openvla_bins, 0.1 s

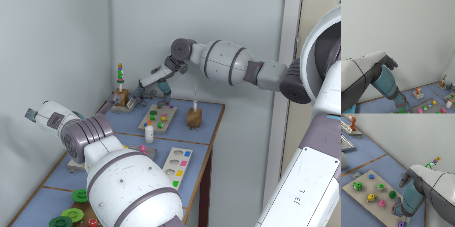R -68 -26 2118, -2 89 46, -100 -3 3, 21, tips 24 29 134, 25 88 135, 8 54 93. L -242 31 1345, 5 22 97, 90 42 -14, 119, tips 21 13 152, 30 -130 154, 6 -130 154. Base. Camera 1762, 2 -89 -45

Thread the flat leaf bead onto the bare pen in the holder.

128 130 128 128 128 128 45 128 128 128 128 128 128 128 128 128 128 128 128 128 128 128 255 128 128 128 128 128 128 128 128 128 128 128 128
